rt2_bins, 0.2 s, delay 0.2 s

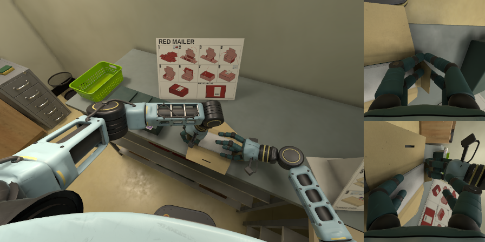R 411 -103 860, 24 90 -37, 7 36 93, 79, tips 18 -47 131, 19 48 131, -19 48 131, -19 -47 131. L 441 40 823, 8 33 -94, 23 91 33, 0, tips 19 6 131, 19 -7 131, -19 -8 130, -19 10 130. Base. Head 10 54. Camera 123 11 1396, 57 11 -81, 18 -98 0

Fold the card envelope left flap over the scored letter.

0 128 128 128 128 128 128 57 128 128 128 128 128 128 128 128 128 128 128 128 128 128 128 128 128 128 255 128 128 128 128 128 128 128 128 128 128 128 128 128 128 128 128 128
